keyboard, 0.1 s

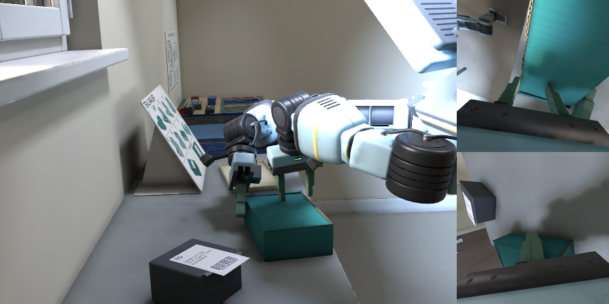R 10 413 1153, -6 75 -65, -13 64 75, 0. L 135 377 1165, 5 94 34, -98 11 -15, 52. Base. Camera 1282, -1 23 97, 100 4 0

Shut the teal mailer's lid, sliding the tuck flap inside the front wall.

R> d2 r18 w5 i2 j1 z37 L> a3 r12 s11 i3 q3 l1 x19
